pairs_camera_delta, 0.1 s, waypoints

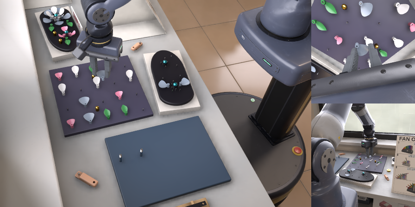R -154 -90 1022, -8 62 78, -97 -21 7, 26. Base. Camera 815, 7 -63 -77

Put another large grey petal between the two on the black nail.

position x=+60 y=-5 z=+10 rotation rx=-0.4 ry=-0.8 rz=-1.8 grip=-24 | base forward=+0 left=+1 turn_left=+0.0
